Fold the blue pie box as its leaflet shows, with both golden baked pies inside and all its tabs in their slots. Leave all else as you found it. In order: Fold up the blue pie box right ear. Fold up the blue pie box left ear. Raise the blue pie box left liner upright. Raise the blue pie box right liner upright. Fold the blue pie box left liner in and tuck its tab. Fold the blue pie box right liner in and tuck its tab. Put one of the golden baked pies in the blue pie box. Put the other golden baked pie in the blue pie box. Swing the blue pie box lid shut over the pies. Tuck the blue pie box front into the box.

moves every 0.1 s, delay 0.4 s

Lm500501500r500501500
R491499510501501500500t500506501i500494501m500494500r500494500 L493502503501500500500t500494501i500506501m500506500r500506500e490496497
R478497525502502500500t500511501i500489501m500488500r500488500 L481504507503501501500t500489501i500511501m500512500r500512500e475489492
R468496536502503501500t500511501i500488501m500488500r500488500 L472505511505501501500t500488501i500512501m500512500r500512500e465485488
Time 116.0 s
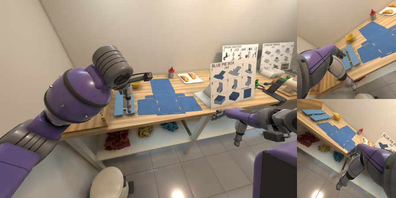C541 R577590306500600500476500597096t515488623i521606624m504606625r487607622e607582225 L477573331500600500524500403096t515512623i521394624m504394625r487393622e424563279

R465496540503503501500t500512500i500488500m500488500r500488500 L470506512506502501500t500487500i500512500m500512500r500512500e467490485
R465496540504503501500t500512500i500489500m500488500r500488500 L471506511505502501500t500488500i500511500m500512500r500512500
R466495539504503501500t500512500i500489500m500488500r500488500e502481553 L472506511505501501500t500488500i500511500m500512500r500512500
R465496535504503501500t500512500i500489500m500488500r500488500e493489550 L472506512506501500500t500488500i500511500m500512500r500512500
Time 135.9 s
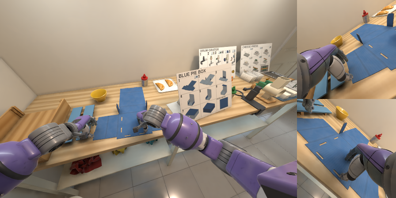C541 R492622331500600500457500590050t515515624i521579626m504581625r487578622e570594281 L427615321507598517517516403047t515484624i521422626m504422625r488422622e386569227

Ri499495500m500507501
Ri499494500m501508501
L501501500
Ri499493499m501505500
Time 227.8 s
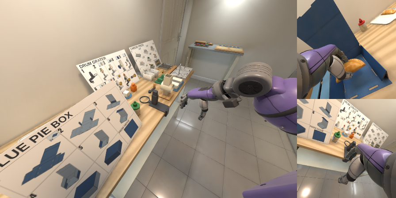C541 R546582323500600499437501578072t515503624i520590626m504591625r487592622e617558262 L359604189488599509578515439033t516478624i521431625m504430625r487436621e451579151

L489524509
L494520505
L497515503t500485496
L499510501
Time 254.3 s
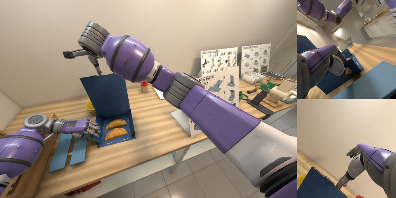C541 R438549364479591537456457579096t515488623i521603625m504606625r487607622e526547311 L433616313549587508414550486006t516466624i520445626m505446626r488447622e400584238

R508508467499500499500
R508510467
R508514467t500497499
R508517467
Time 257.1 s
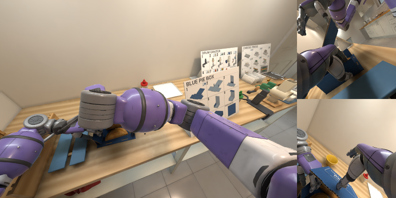C541 R448571322479591536455458579096t515488623i521604625m504606625r487607622e537567306 L433616313549587508415550485046t515485624i520424625m504424625r488427622e400584238

hold
Rt501502500 L499499500
L498498499
Rt501501500 L497497499
L497496499500500499500
L496494499501499498500
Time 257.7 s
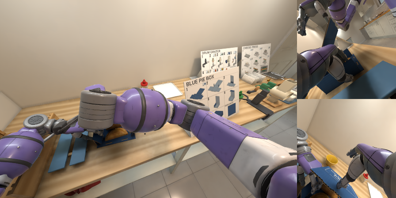C541 R448571322479591536455458579096t515490623i521604625m504606625r487607622e537567306 L433616313549587508415550485052t515487624i521420625m504420625r488419622e400584238

L495491499501499496500
L494487498501498494500
R500503499 L488483499500497498500
R500507497498500499500 L481480501498495506500
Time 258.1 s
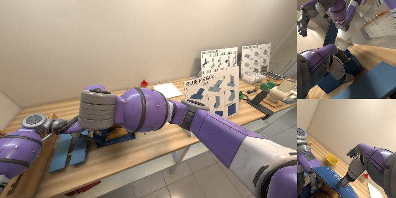C541 R448571322479591536455458579096t515492623i521604625m504606625r487607622e537567306 L432615313550586509415551485052t515487624i521420625m504420625r488419622e400584237

R501513495496500498500t501499500 L478479512497494512500
R501518493495500497500e501505497 L480482524497493513500r499499500
R502522492495500497500e501506497 L482484539496493514500
R502521493495500497500 L485487548495494515500
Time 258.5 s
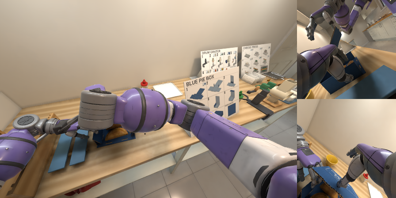C541 R449572322479591536455458579096t515493623i521604625m504606625r487607622e537568306 L428609312552585511417553482052t515487624i521420625m504420625r488420622e397582235

R502522492494500497500 L494490553496495515500
R502521492494500497500 L505494554496497514500
R502521493494500496500 L517500552496498513500
R501519496493500496500 L526503551496499513500
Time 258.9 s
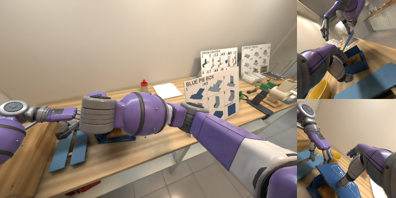C541 R449580319483594530453466581096t516493623i521604625m504606625r487607622e537571304 L419602324534593510411536472052t515487624i521420625m504420625r487419622e396573248

R500518497493500496500 L534508541497500512500
R500518498493500496500t499499500 L539513527498500510500
R500519498493500496500 L540516516498500508500
R500518498493500496500e500502498 L537515511499500506500
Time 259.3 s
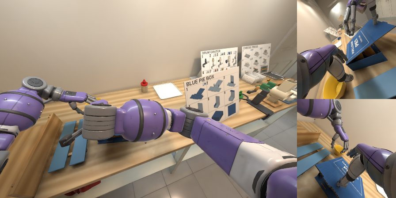C541 R450588315488597521452476584096t516493623i521604625m504606625r487607622e537574302 L422600346515599505407516466052t515487624i521420625m504420625r487419622e409560271

R500517498494500497500 L526510508500500504500
R500516499494500497500 L511505503
R500516498495500497500 L502502500500500500500
R500515498497500498500
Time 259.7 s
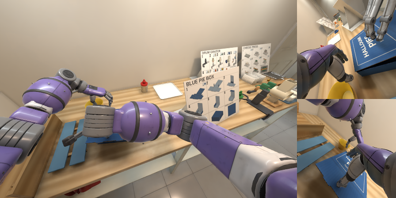C541 R450596314494599511451488586096t516492623i521604625m504606625r487607622e536576301 L437605356502600500406502466052t515487624i521420625m504420625r487419622e421558280

R500514498498500499500 L500500500
R501514498498500499500
R500510498
R500505499t500497500m501500500
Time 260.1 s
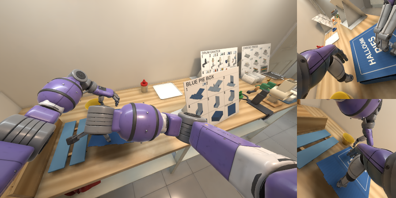C541 R450603313499600502450497587096t515493623i521604625m504606625r487607622e536578299 L441608358500600500406500466052t515487624i521420625m504420625r487419622e423559280

Rt500496500
Rm501499501
hold
Rt500499500
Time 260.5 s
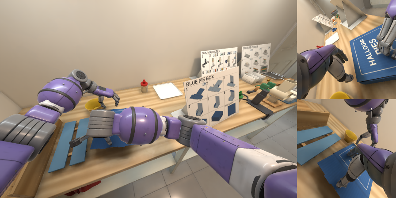C541 R450608312499600501450499587096t515492623i521604625m503607625r487607622e536580299 L441608358500600500406500466052t515487624i521420625m504420625r487419622e423559281

R501502502500505500500m502498501 L505503500500503500500
R501501505502511501500 L513507500500507500500
R502503505504512502500 L518510501500510500500
R502505503505509502500 L519510501500511500500
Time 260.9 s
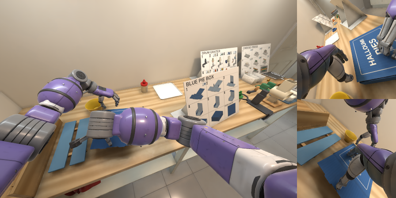C541 R450608312499600501450498587096t515488623i521604625m503607625r487607622e536580298 L441608358500600500406500466052t515487624i521420625m504420625r487419622e422559281

R502508500507504503500m499500500e503504498 L514508498500508500500
R501511499509501503500m498500500 L507506495
R501513500512501504500t501502500 L501505495
R501514502514501505500t501502501 L500504496
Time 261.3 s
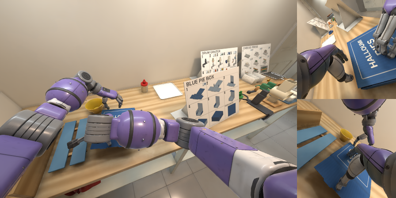C541 R451608314497600507463492593096t515487623i521604625m506606626r487607622e535581297 L448611358500600500402500478052t515487624i521420625m504420625r487419622e430556284

R502513504514500505500t502503501m498499500 L500502498
R502512507513500505500
R501510508511500505500t502503501
R501508509510500504500m500499501 L500501499t501500501
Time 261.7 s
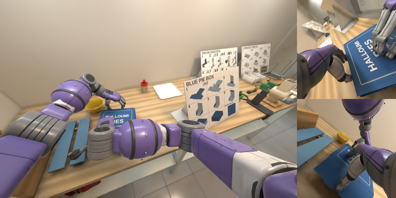C541 R451611315491597524466474590096t513486622i521604625m505607625r487607622e538584295 L450613356500600500402500481052t515487624i521420625m504420625r487419622e429560283

R500505509507500503500t502504502e504499501 Li501500501
R500503509505500502500i500502499
R500502507t501506502
Rt501507502
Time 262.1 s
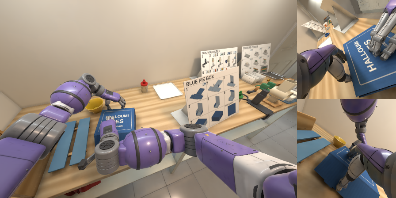C541 R451614317484590540467457584096t515486622i521605625m503606625r487607622e541586294 L450613356500600500402500481052t514487624i521420625m504420625r487419622e428560282

Rt500508502 Lt502499500
Rt500509503m501500500
R500501503
Rt500510503i500504499m500501500 Li501501499
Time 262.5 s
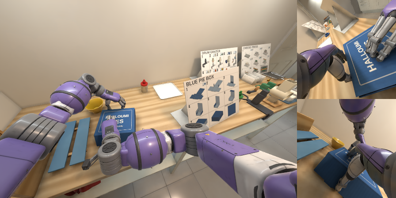C541 R451614319483589543468454583096t516484622i521604625m503606626r487607622e542585294 L450613356500600500402500481053t514487625i521419626m504420625r487419622e428560282

Rt500510503 Lt502499499
Rt500510503i500504499
Ri500501500 L500501500
Rt499510502i500499500m500500499
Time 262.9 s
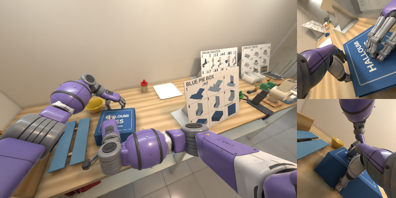C541 R451614319483589543468454583096t516486622i521604625m504606626r487607622e542585294 L450613356500600500402500481052t514487625i521419626m504420625r487419622e428560282

R500500502 Lt503500500
R500497501501501500500t499509502i500499500
R500493500t499509502m500499500 Lt503501501
R499490501t499509502
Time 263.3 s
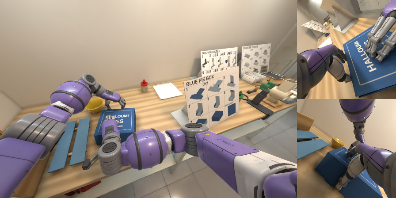C541 R451614319483589543468454583096t516487623i521607624m504607625r487607622e542585294 L450613356500600500402500481051t515486624i521420625m504420625r487419622e428560282

R499491504502500501500 Li500500501
R499494508t499509502
R499497512t498508502m500500501
R499499513t498508502
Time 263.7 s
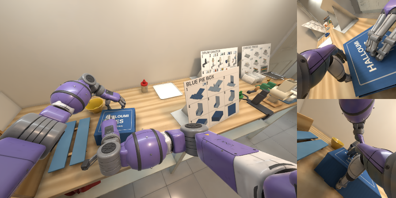C541 R451613319483588544469453583096t516489623i521606624m504607625r487607622e541585294 L450613356500600500402500481052t515486624i521420625m504420625r487419622e428560282

R499500512t498508501
R500503509t497509502
R501505506500500500500t497510502 Lt504500500
R501506505500500499500t496508501
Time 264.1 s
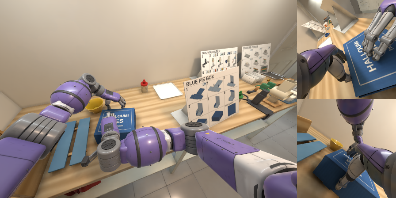C541 R451611322483588544469452582096t516487622i521606624m504607625r487607622e541585295 L450613356500600500402500481052t514487625i521419626m504420625r487419622e428560282

R501506505500500499500t495508501 Lt506500500i502501499
R501506505
R501505504t495506501
R501504503502500500500e500498501 Lt507501500
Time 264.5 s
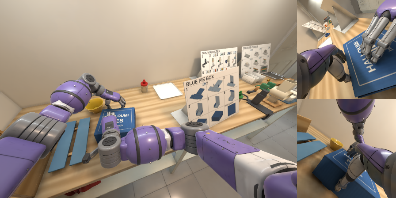C541 R450612323483589542468455583096t517486622i521606624m504607626r487607622e541585295 L450613356500600501402500481052t513487624i520419626m504420625r487419622e428560283

R501503502t494506501
R501502502502500500500
R501502501
R501502500t495506501 Lt507501501i502500501
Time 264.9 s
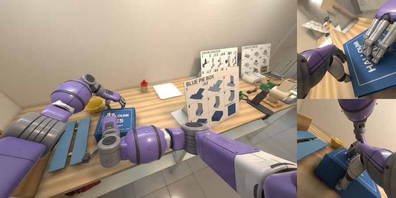C541 R450614322484590541468456584096t516487622i521606624m504607626r487607622e541585295 L450613356500600500402500481052t514486624i520420625m504420625r487419622e429560283

R501502500 Li502499501
R501502500501500500500m500499500
R501502500m500499499 Lt506500500
R501501500m500498499
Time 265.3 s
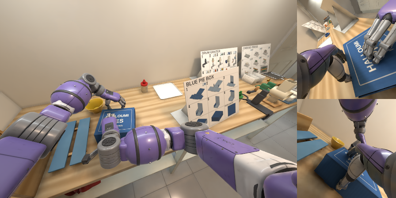C541 R450614321484590541468456584096t515488622i521606624m504607626r487607622e541585295 L450613356500600500402500481052t515487624i521420625m504420625r487419622e429560283

R501501500
Rt498504500m500499500 Lt504499500
R501501501t499503501m500500501
Lt503499500
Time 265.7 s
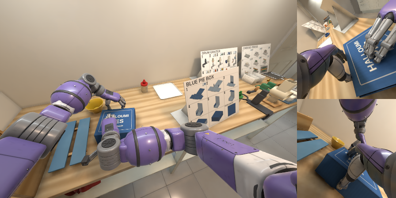C541 R451614321484590541468456584096t513489622i521606624m504606625r487607622e541585295 L450613356500600500402500481053t517487625i522419626m504420625r487419622e429560283

Rm500500501 Li500501500
Rt499504501 Lt502499500
Rt500504500
Rt500504501 Lt501499499
Rt500504501 Li500500499
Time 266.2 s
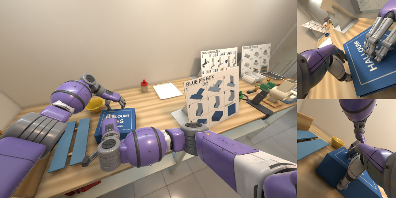C541 R451614320484590541468456584096t513489622i521606624m504606625r487607622e541585295 L450613356500600500402500481052t517487625i522420626m504420625r487419622e428560283

Rt500504501
Rt501505501 Lt501500500
hold
Lt501500501
Lt501500501i500500501
hold
Lt501500500
Rt501504501
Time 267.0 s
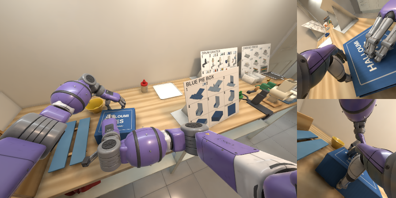C541 R451614320484590541468456584096t515490622i521606624m504607625r487607622e541585295 L450613356500600500402500481052t516487625i521420625m504420625r487419622e428560283

Lt501500500
Rm500499499
Rt501504501
Lt500499500
hold
hold
Rm500500501
Rt501504501 Lt501500500i500500499
hold
hold
Rt502504501
hold
Li501499501
hold
hold
Rt501504501
hold
hold
hold
Li501501500
hold
hold
Rt500504501
Rm500499500
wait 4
Li500501499
hold
hold
hold
Rm500499501
Li500499501
hold
hold
Li501500500
hold
hold
hold
Rm500500499 Lt502500500
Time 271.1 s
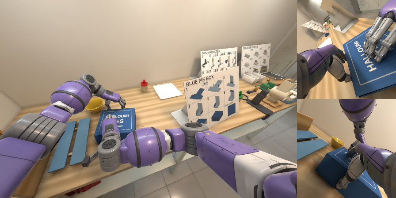C541 R451614320484590541468456584096t515489622i521606624m504607625r487607622e541585295 L450614356500600500402500481052t515487624i521420625m504420625r487419622e428560282

hold
hold
hold
hold
Lt501501500
hold
Rm500499501 Li501501500
hold
hold
hold
Rt500504501
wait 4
Lt501500500
hold
Li500500501
hold
hold
Li500500499
Rm500499500
Li500500499
Lt502500500
Li501500500
hold
hold
hold
R500498500501500500500
R501496500502500500500
R501494500503500501500
R501493500503500501500m500501500
R500492500t499504501
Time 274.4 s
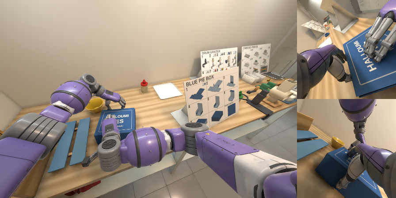C541 R451614320484590541468456584096t515489623i521606624m504606625r487607622e541585295 L450614356500600500402500481052t515487624i521420625m504420625r487419622e428560282

R500492502502500501500
R500494504
R500497506t498505501 Li501500501
R499498508t498505501 Lt501500501
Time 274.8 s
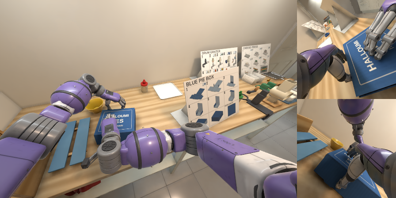C541 R451611320483588544468453582096t516489623i521606624m504606625r487607622e541585295 L450614356500600500402500481052t515487624i521420625m504420625r487419622e428560282

R499499510
R499500510t498505501
R499500510e501495505 Lt501500500i500501500
Rt497505501
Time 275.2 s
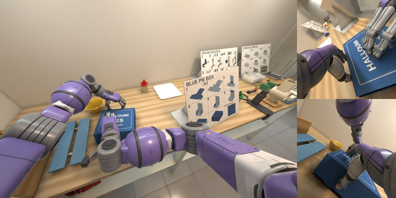C541 R451610321483588545469452582096t516488622i521606624m504606625r487607622e542584295 L450614356500600500402500481052t515487624i521419626m504420625r487419622e428560282

Li500501499
hold
Lt503500499
Rt496506501 Li501500500
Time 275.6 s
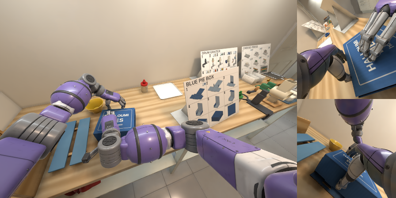C541 R451610323482588544469452582096t516487622i521606624m504606625r487607622e542583296 L450613356500600500402500481053t514487625i521419626m504420625r487419622e428560283

hold
R501499503
Lt504500500i502500500
hold
Rt496506501 Lt504501501
hold
Rt495506501
hold
Lt504501500i501500501
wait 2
Lt504501500
hold
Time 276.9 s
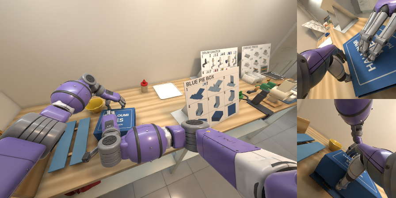C541 R451610323482588544469452582096t515487622i521606624m504606625r487607622e542583296 L450613356500600500402500481052t515487624i521419626m504420625r487419622e428560283

hold
hold
Li501501499
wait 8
Li502499501
Lt504500501
hold
hold
Lt504500500i501500500
hold
hold
Li501501500
Li501501499
hold
Lt504500499
hold
hold
hold
Rt495505500
R500502503 Lt503501501i501500501
R500505503
R501506503500500499500t494506501 Li501500501
R501506503t496506501 Li501500500
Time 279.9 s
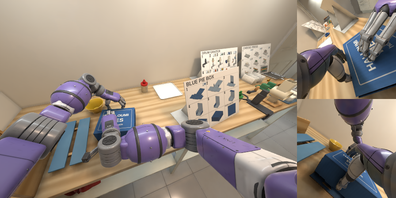C541 R451610323482588544469453582096t515487622i521606624m504606625r487607622e542583296 L450613356500600500402500481051t515486624i521420625m504420625r487419622e428560283

R500506503500499499500t498506501
R500505502500499500500
R501504503500500500500t499506501 Lt503500500
R501504503500500500500
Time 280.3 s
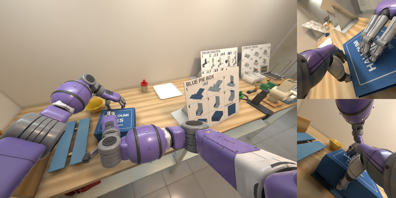C541 R451612323483589543469453583096t514487622i521606624m504606625r487607622e541584296 L450613356500600500402500481052t515487625i521420626m504420625r487419622e428560283

R500503503
R500503502m500499500
R500503502500500499500i500499501
R501503501
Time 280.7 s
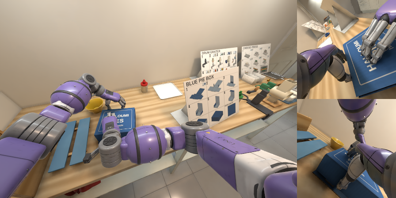C541 R450614323483589542468455583096t514489622i521606624m504607625r487607622e542584295 L450613356500600500402500481052t515487625i521420626m504420625r487419622e428560283

Rm500497501
R500503501
hold
Rm500496501 Lt502500500
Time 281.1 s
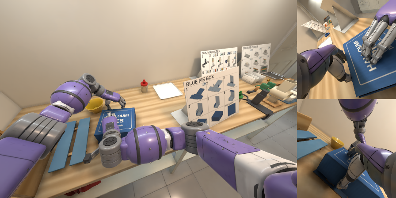C541 R450614323484590541468456583096t514489622i521607624m504608625r487607622e541584295 L450613356500600500402500481052t515487624i521420626m504420625r487419622e428560283

Rt499504501
Ri500498501m500495501
hold
Rt500504501
Ri500498501m501495501
R501503501
Rm501494501 Li500501500
hold
Ri500497501
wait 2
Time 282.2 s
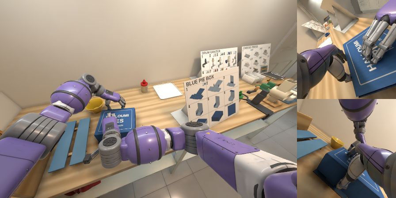C541 R451614323484589542468455583096t515490622i521606624m504608625r487607622e541585295 L450613356500600500402500481052t515487624i521420625m504420625r487419622e428560283

R500503500m500493502
Rt500504501 Li501500499
R500503499
R501503499m500493501
R501503498 Li501499500
Rm500492501
R500503499 Li501499501
R500503499 Lt501500500
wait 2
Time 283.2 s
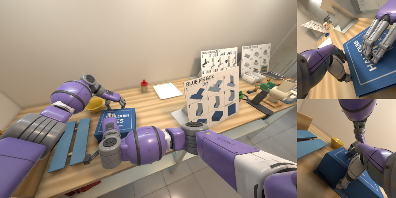C541 R451614322484589542468455583096t515490623i521606624m504607625r487607622e542585295 L450614356500600500402500481052t516487624i521420625m504420625r487419622e428560282

Lt500501500
Rt501503501i500497501m501492501 Li500501500
Ri500496501
hold
R500503499i500496501
Ri500495501
hold
Rt500503500i500494501
Rt500501500i500493502m500498500
Rt498489497i500501500m500500501 Lt499500500
Rt498493498m500499500
Rt498493498m500499500 Li499500500
Rt499493496i500499500
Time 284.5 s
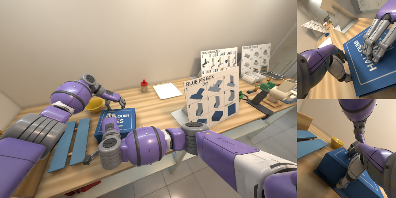C541 R451614322484589543468454583096t515490623i521604624m504606625r487607622e541585295 L450614356500600500402500481052t516487624i521420625m504420625r487419622e428560282

Rt500495497
Rt500497498 Li500501500
Li501500500
Rt500500501
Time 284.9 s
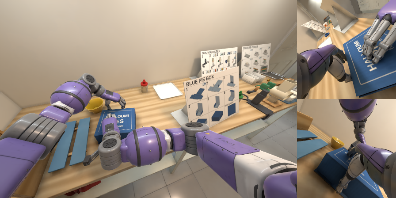C541 R451614322484589542468455583096t513482620i521605624m504607625r487607622e542585295 L450613356500600500402500481052t515487624i521420625m504420625r487419622e428560282

hold
hold
R500495499 L499493502
R501486497 L498485504
R505472495t500501500e501490508 L494471502
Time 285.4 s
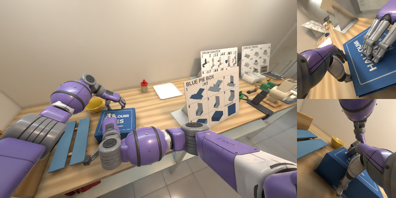C541 R451614322484589542468455583096t513477618i521605624m504607625r487607622e542585295 L450614356500600500402500481052t515487624i521420625m504420625r487419622e428560282

R510461493t501503501e503487511 L488461498
R517458494498499499500t501505502e509485512 L480461488501495499500e465500484
R524461496496498498500t501505502e516485512 L474469477501490497500e453513470
R532465499494496497500t501504502m500501500e526483513 L470474469501487495500e451518462
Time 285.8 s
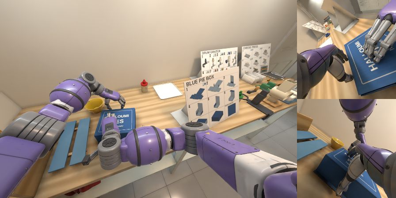C541 R451610321484590542467455583096t513477619i521604624m504606625r487607622e542583296 L449609357500600500402500481052t515487624i521420625m504420625r487419622e427557283

R538468502492495496500 L470476468501486494500
R541470503491494496500 L470476468501486495500
R538472503492495496500 L470477468501486495500
R530478502494496497500 L469477468501486495500
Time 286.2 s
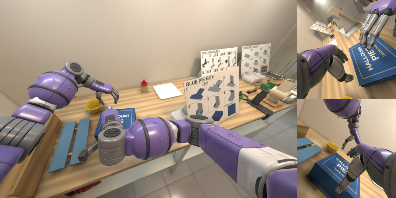C541 R459594319484591538465459584096t514482621i521604624m504606625r487607622e549577301 L440594350502600502404502472052t515487624i521420625m504420625r487419622e410561273

R520485501495497498500e519486504 L472479470501487495500
R511492501e510490503 L482486481501491497500
R504497501499500499500e503496501
hold
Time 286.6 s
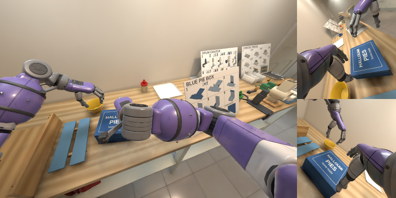C541 R476582319486596526457470585096t515484621i521604624m504607625r487607622e562570304 L428584337508599506412510453052t515487624i521420625m504420625r487419622e395564255

hold
hold
hold
hold
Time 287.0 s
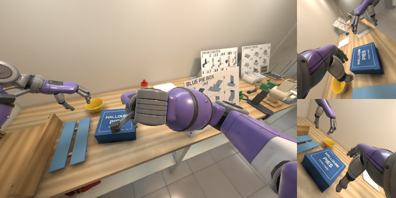C541 R480579319487597523454474585096t515484621i521604624m504607625r487607622e565568305 L422579330511599508418514444052t515487624i521420625m504420625r487419622e391564249

L500500500
hold
hold
hold
